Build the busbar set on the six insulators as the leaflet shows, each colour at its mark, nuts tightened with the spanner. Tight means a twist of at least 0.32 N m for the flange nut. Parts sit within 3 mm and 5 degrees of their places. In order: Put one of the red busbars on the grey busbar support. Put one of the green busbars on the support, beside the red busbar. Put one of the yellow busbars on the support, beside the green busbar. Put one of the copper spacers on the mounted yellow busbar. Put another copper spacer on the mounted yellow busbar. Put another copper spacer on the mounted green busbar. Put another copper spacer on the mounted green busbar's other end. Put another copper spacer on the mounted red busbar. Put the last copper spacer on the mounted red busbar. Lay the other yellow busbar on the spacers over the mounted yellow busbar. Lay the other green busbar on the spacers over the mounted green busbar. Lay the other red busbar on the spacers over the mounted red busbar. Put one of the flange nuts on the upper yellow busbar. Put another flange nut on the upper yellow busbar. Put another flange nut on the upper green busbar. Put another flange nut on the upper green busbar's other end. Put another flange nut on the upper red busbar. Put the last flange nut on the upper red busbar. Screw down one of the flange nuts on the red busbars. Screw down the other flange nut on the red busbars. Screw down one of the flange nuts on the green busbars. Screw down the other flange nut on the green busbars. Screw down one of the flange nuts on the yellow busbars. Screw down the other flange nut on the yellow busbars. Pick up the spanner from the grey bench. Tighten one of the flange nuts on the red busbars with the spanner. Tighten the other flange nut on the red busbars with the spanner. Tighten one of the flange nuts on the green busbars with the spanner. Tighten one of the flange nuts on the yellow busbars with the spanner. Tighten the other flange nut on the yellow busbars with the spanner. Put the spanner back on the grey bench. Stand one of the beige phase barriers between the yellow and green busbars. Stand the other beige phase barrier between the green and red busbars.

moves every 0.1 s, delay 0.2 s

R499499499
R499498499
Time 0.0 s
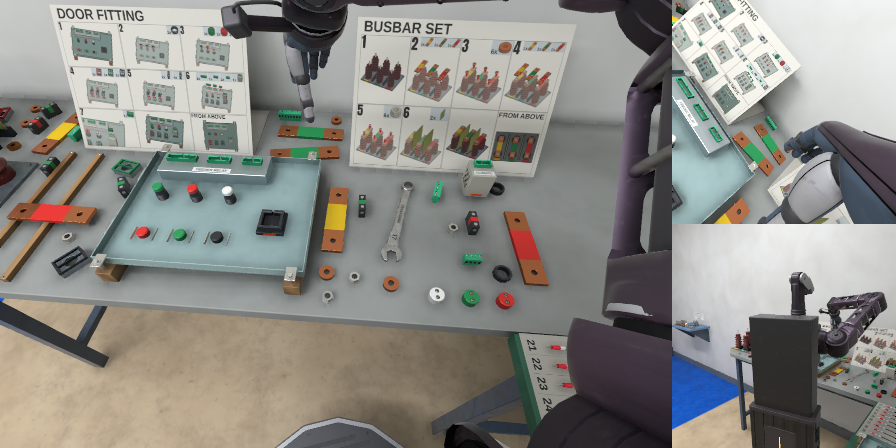C552 R488562355500600500478500598081t513490603i518589604m503590605r489590602l476588586e558514310 E488552

R499493499e500494500
R499487498e500487500
R499480498e500480500
R499476498e500478500
R499472499e500476499
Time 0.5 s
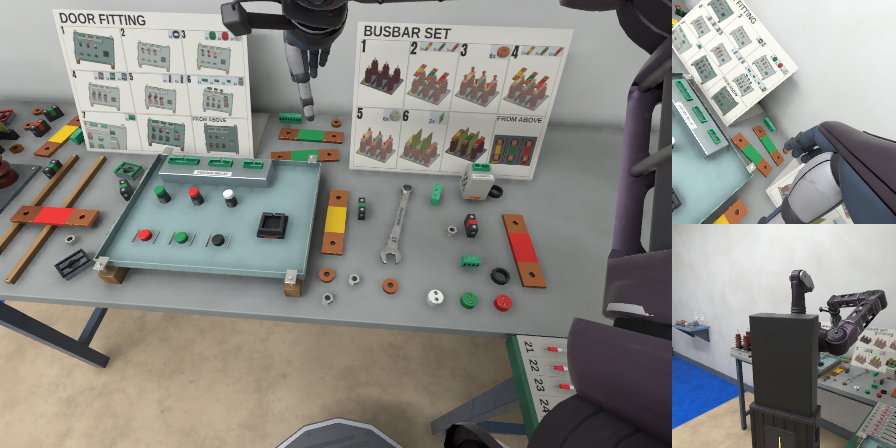C552 R488562355500600500478500598081t513490603i518589604m503590605r489590602l476588586e558513310 E488553

R499474499e500477499
R499476499e500478500
R499478499e500478500
R499477499e500478500
R499479499e501479500
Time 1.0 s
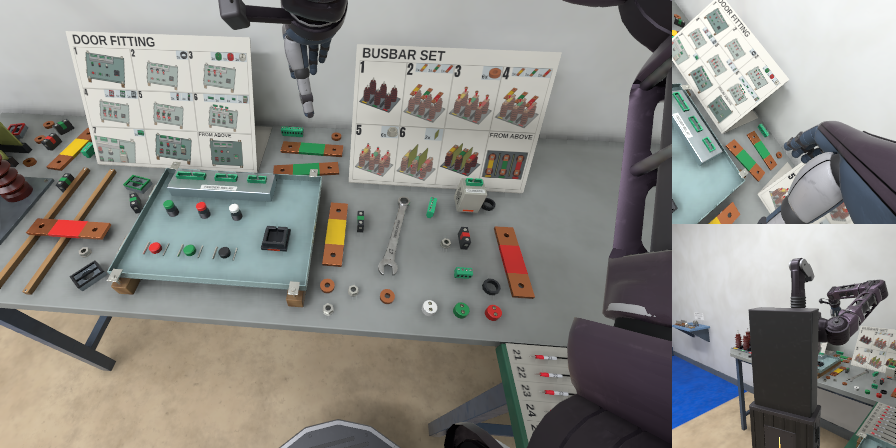C552 R488560355500600500478500598081t513490603i518589604m503590605r489590602l476588586e558514309 E488552

R499478499e501479500
R500480499e501479500
R499479499e501479500
R499477498e500478500
R499478498e500478500
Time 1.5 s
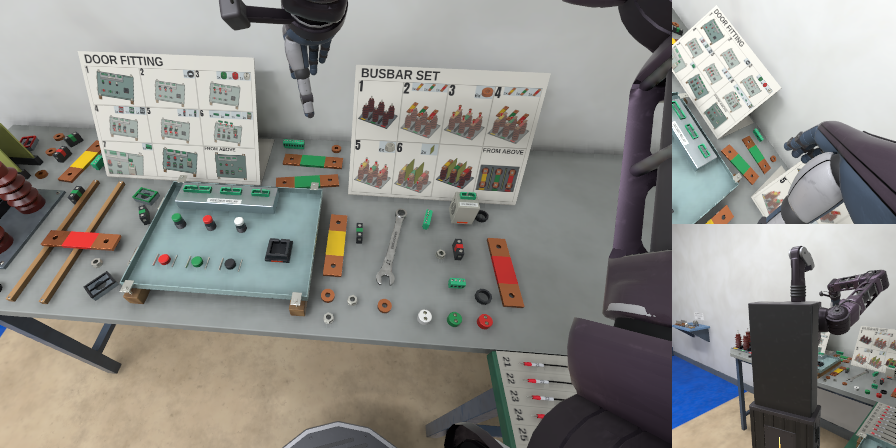C552 R488561355500600500478500598081t513490603i518589604m503590605r489590602l476588586e558513309 E488552

R499477498e500478500
R499478499e500478500
R499478499e500479500
R499482499e500480501
R499487499e501483501
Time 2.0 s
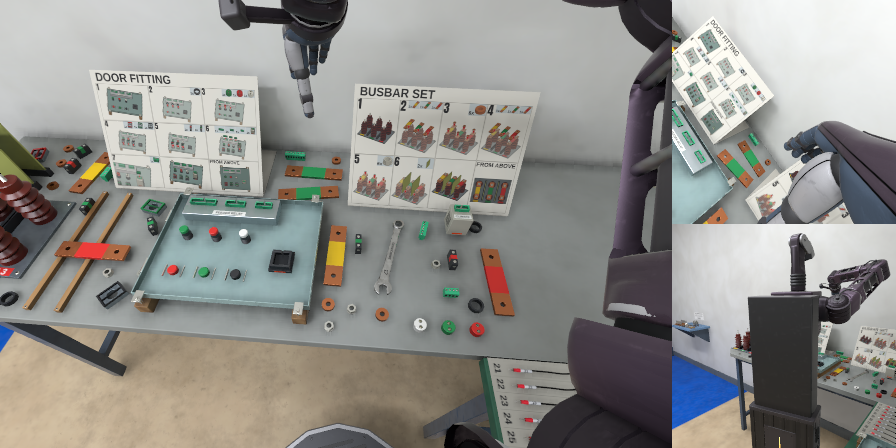C552 R488560355500600500478500598081t513490603i518589604m503590605r489590602l476588586e558514309 E488552

R499493499
hold
hold
hold
R499499498
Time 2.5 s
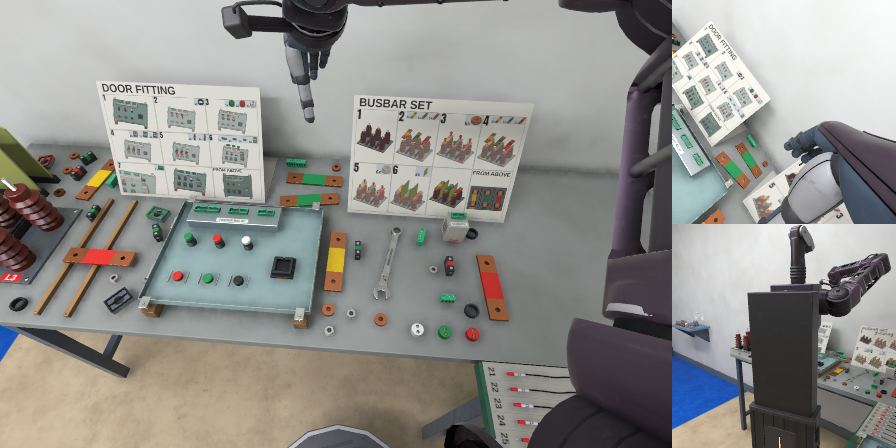C552 R488562355500600500478500598081t513490603i518589604m503590605r489590602l476588586e558513310 E488552

hold
E507500
E528501
E561503
E595504
E621505
E630505
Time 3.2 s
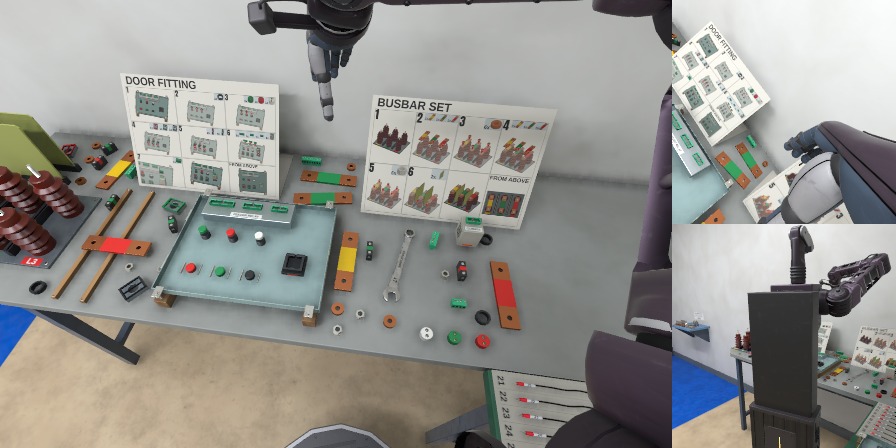C553 R513562355500600500498500600081t513490603i518589604m503590605r489590602l476588586e572513297 E499553

E622505
E597504
E560503
hold
hold
